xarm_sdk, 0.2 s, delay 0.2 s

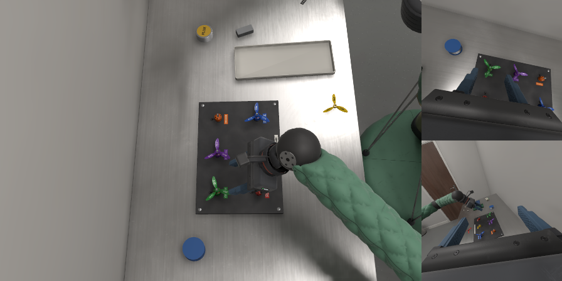R 460 -653 329, 81 57 -14, 57 -82 -4, 110. L 742 -282 125, 44 -45 -78, -72 -70 0, 59. Camera 989 9 1178, -23 -34 -91, -72 69 -8
right.set_servo_cartesian([459.6, -652.9, 328.9, -164.0, -81.6, 18.9])
right.set_gripper_position(850)
left.set_servo_cartesian([742.4, -281.7, 124.9, 179.9, -38.9, -45.9])
left.set_gripper_position(459)

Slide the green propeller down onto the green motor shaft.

right.set_servo_cartesian([460.4, -653.7, 328.2, -164.3, -81.6, 19.2])
left.set_servo_cartesian([732.5, -270.9, 138.3, 180.0, -38.7, -45.9])
